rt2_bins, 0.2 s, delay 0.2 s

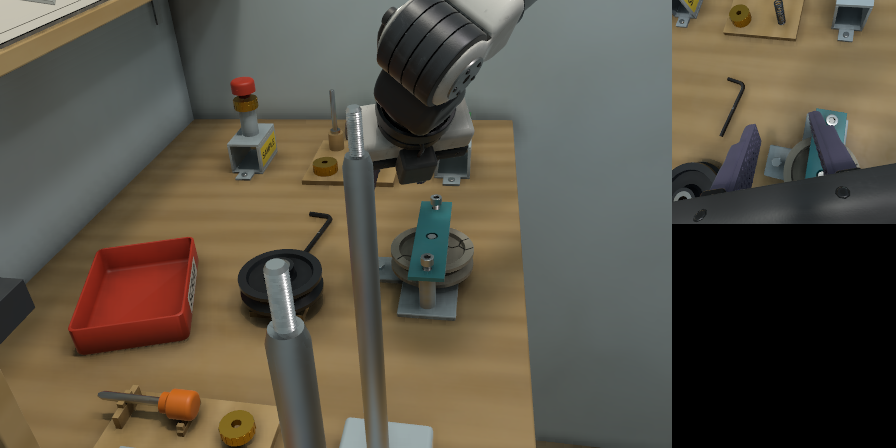R 783 106 107, 44 -44 -78, -69 -72 1, 47. Base. Camera 458 613 421, 54 -66 -52, -80 -59 -8

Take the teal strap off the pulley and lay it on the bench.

0 114 131 123 122 122 98 146 128 128 128
